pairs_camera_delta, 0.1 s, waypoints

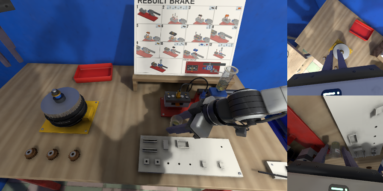R 119 109 517, -42 33 84, -59 60 -54, 58. L -343 -96 348, -19 52 84, 70 -52 48, 17. Base. Head 0 48. Camera 481, 0 -67 -74

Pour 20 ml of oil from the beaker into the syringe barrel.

R: position x=+0 y=-11 z=-12 rotation rx=-0.1 ry=-0.3 rz=-0.1 | L: position x=-1 y=+1 z=-1 rotation rx=+0.1 ry=+0.4 rz=+0.3 | base forward=+0 left=+0 turn_left=+0.0 | head pan=-0.9 tilt=+0.0
